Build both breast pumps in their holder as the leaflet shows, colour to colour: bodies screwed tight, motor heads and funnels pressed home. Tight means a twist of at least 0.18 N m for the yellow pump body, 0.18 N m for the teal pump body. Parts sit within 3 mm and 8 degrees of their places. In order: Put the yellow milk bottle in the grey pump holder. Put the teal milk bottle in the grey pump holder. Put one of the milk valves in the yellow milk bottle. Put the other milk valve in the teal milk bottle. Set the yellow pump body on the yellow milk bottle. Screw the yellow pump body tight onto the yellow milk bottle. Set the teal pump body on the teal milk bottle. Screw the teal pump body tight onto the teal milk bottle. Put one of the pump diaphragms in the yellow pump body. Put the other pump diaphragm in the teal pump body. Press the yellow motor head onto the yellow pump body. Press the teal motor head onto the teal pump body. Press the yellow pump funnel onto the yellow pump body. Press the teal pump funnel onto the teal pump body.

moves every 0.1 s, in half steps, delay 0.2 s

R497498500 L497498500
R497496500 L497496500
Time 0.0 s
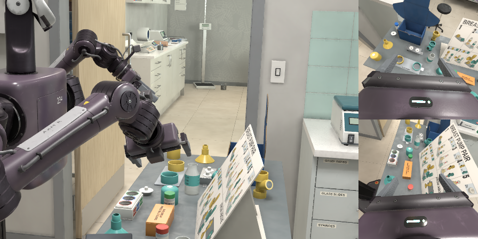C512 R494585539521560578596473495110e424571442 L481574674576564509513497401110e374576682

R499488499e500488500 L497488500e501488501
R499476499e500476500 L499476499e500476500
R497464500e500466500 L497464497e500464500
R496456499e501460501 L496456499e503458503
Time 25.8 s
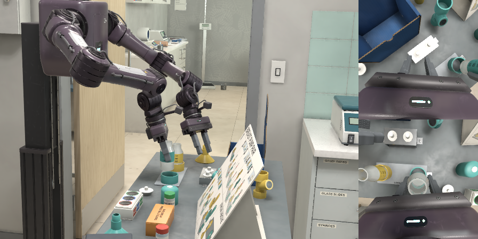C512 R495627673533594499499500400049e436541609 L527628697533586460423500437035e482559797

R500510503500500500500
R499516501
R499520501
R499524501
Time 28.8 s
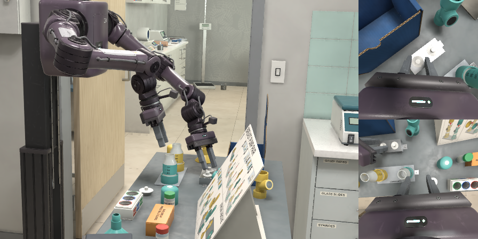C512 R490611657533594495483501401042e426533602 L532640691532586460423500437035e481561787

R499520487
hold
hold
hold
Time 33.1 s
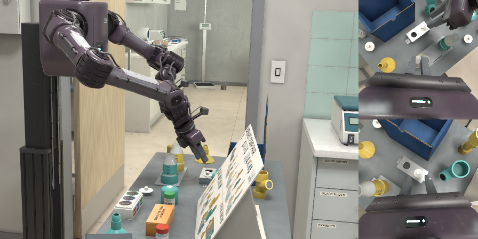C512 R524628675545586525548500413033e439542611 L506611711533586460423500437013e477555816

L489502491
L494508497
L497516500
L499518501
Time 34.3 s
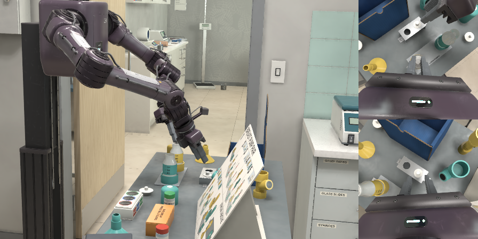C512 R524628675545586525548500413033e439542611 L502620707533586460423500437013e476559812

hold
L499498501500500500521
hold
hold
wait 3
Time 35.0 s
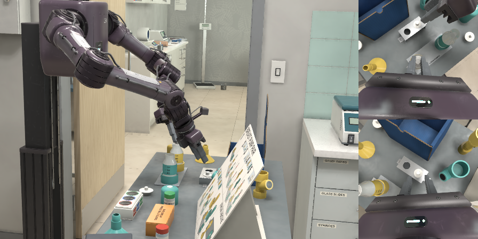C512 R524628675545586525548500413033e439542611 L502620707533586460423500437017e476559812

hold
hold
R499498504499508501500 L494490506
R499498507499526504500 L489474514
R500498511497544508500 L484466535501494501540
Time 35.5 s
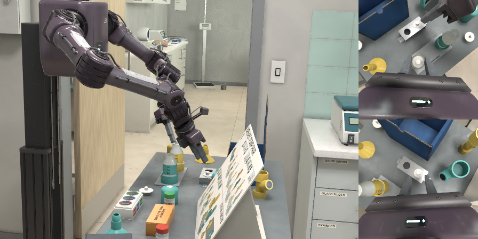C512 R524628675545586524548500412033e439542611 L502620707533586460423500437034e476559812

R500496514497556511500 L480472565504484504540
R498494516497554511500e542514540 L478484586506476509540
R497496511497542508500e536510534 L481500595508470511540
R500498506499524504500 L483508597510468513540
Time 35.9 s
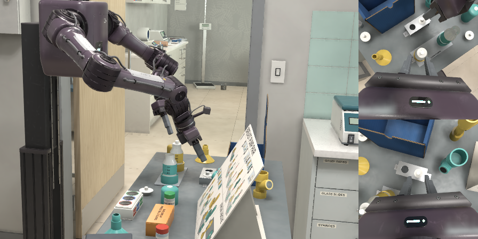C512 R524628678544589508515501401033e444545616 L499614717534587465428500430034e475557816

R497500500499510501500 L483510597510466513533
L485508590508468511500
R497498500 L484508580507474510500e485464537
L487506564507480507500e494464528
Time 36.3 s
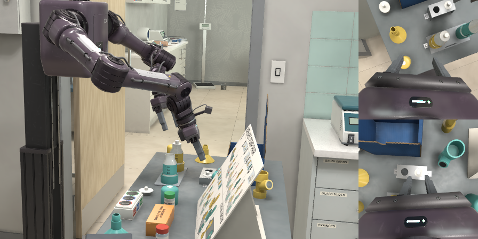C512 R524627679542591499499500400033e449547621 L496615738533592478448499415082e470553826

L492504544506486506500e498476516
L496502524503492503500e500486508
L497500508
hold
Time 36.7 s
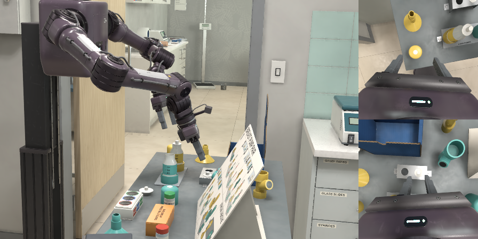C512 R524627679542591499499500400033e449547621 L494617751530594486460500408082e467546833

hold
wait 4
R497500497 L500500497
hold
hold
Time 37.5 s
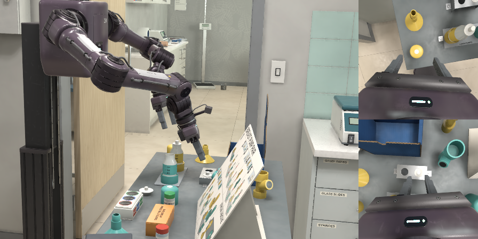C512 R524627679542591500499500400033e449547621 L493617751530594487460500408082e467546834

hold
R506514500 L497498500
R514532500
R520546500501500501500
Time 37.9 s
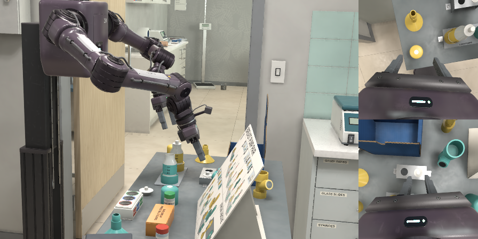C512 R524627678542591500499500400033e449547621 L494617751530594487460500408082e467546834

R523550500
R517540500
R510528502
R504512499
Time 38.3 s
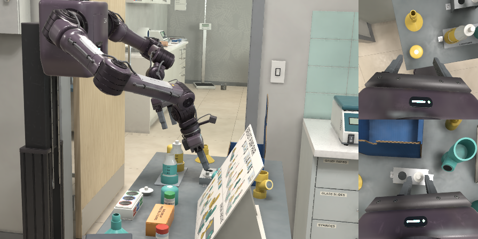C512 R529637678542591500499500400033e451550625 L494617751530594487460500408082e467546834

hold
hold
hold
hold
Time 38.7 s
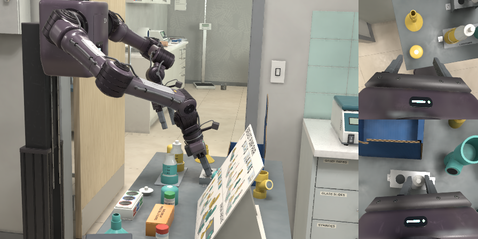C512 R531641678542591500499500400033e451551627 L494617751530594487460500408082e467546834

R499498501500500500476
hold
R497498500
hold
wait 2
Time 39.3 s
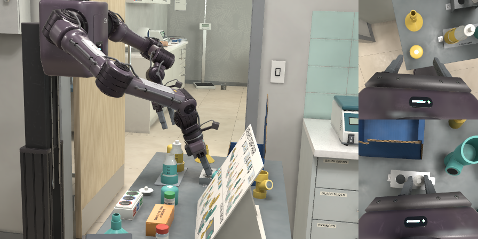C512 R531641679542591500499500400022e451551627 L494617751530594487460500408082e467546834

R497488500
R497470500
R492448500
R479430504
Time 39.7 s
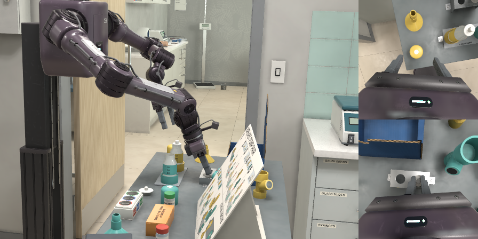C512 R531640679542591500499500400013e451551626 L494617751530594487460500408082e467546834

R456426509
R429434516
R415444522
R411448523
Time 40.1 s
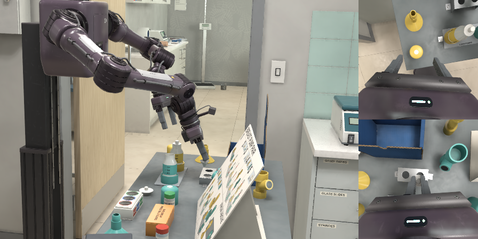C512 R526626680542591500499501400013e450547622 L494617751530594487460500408082e467546834

R414454520
R425458518e506476494
R442466515e517462497
R459478509e518464502
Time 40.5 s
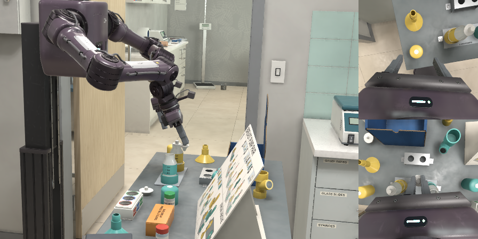C512 R507614684542591500499501400013e446545617 L494617751530594487460500408082e467546834

R474490505e513476504
R489496503e507488504
R494498500500500500500
hold
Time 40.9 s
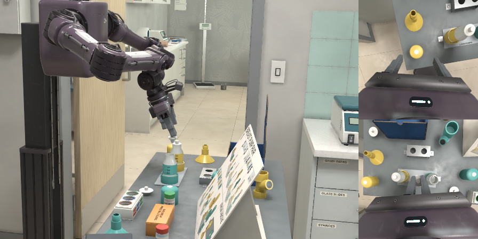C512 R498609687542591500499500400013e449538616 L494617751530594487460500408082e467546834

R497498500
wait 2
R496504487e492492491
R496508473e480488480
R496510459
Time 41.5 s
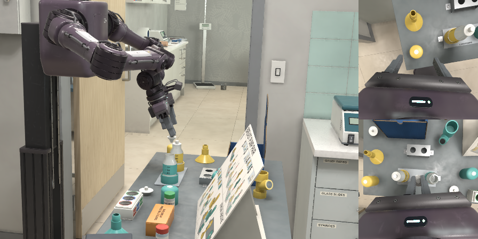C512 R498609687542591500499500400013e449537616 L494617751530594487460500408082e467546834

R495512452
R493512456
R493510465
R497506477
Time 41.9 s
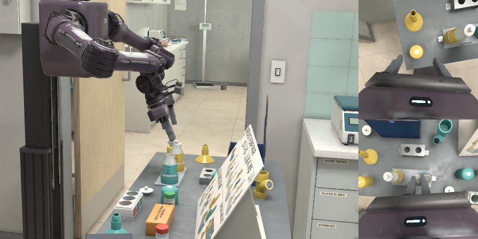C512 R497611679542591500499500400013e442535610 L494617751530594487460500408082e467546834

R497504489
R499508496
R497516500
R497518500
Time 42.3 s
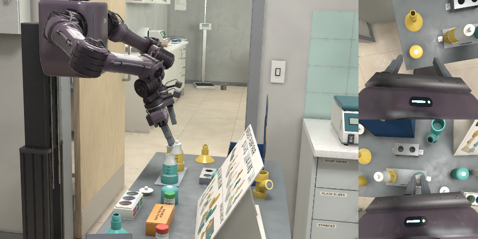C512 R497613673542591500499500400013e436534607 L494617751530594487460500408082e467546834

R499516501
R499516501
R497518500
R497514500
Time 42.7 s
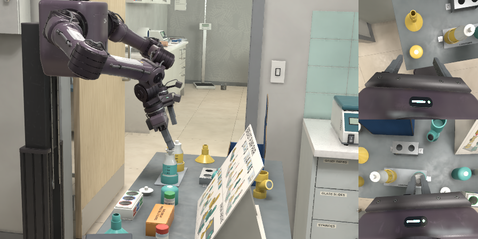C512 R497617673542591500499500400013e435536607 L494617751530594487460500408082e467546834

R497508500
hold
R499500501
hold
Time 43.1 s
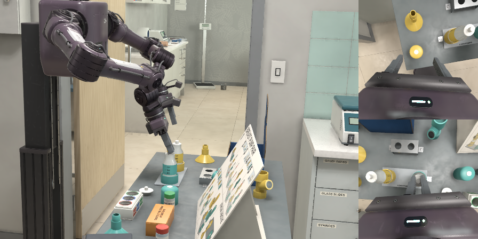C512 R497621673542591500499500400013e435537607 L494617751530594487460500408082e467546834

hold
R497498500500500500521
hold
hold
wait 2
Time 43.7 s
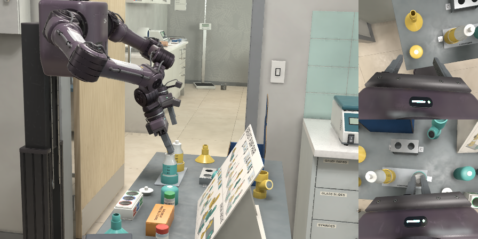C512 R497621673542591500499500400013e435537607 L494617751530594487460500408082e467546834

hold
R497496500 L497500497
R492482500 L499504487494508494500
R490470498499500499540 L502510473486518489500
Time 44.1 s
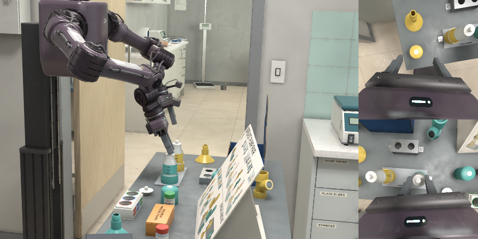C512 R497621673542591500499500400034e435537607 L494617751530594487460500408082e467546834

R509468492499502499540 L503516460480526483500e449504539
R533474485500504497540 L505520453475532477500e433510537
R553482479500506494540 L509520449472536474500e437510533
R571494475500506494540 L510520445469538471500
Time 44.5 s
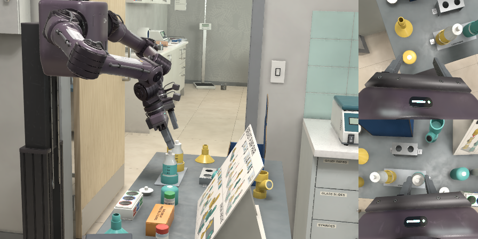C512 R498615672543590499498500400034e435535606 L494620743536589471447494416082e461547838

R584502471499506496500 L509522438466542469500
R589506468499506496500 L508524436466544466500
R592504468499506493500 L505522436465544467500
R591504467500506492500e532498522 L501518443468540470500
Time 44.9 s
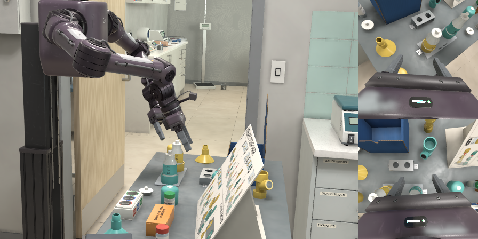C512 R515614666546589497493499400075e438535608 L497625731539571441422491437082e452549843

R589504468500506492500 L496514453473532476500
R589502468499506493500 L496510467480524483500
R589502468499506493500 L497506480489514489500
R591502467499508493500 L499502490494506494500
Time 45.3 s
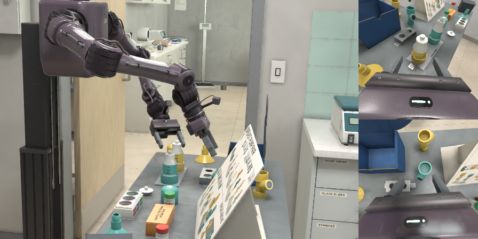C512 R536616658550586494489500401075e445535613 L497629720532548418407498462082e452557838

R587502468499508493500
R575502474500506494500
R561502479500504494500
R541500485
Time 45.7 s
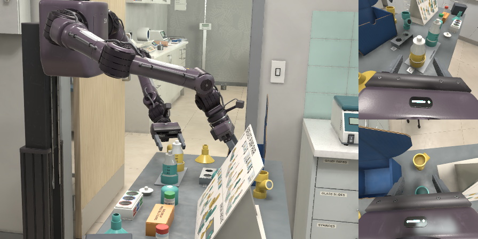C512 R556617651553584491483500401075e454536621 L497630718530544415406500467082e453559836

R523498492500502497500
R507498496
hold
hold
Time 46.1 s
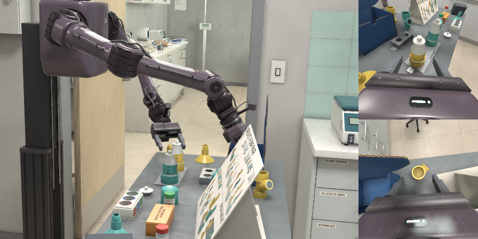C512 R565617648555583490481500402075e459537627 L497630718530544415406500466082e453559836

R497498500
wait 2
R507514499
R518530496
R526542495
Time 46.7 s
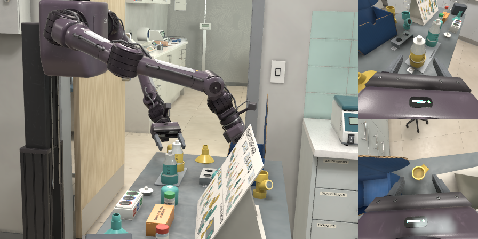C512 R565617648555583490481500402075e459537627 L497630718530544415406500466082e453559836

R527546493
R521538496499500499500
R513524496
R504508499
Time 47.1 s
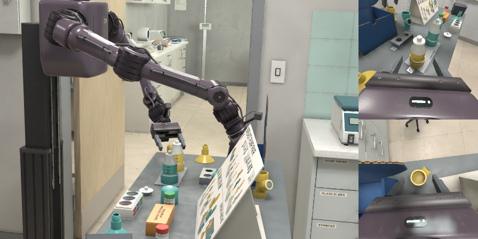C512 R571626647555583490481500402075e464541636 L497630718530544415406500466082e453559836

R497500500
hold
hold
hold
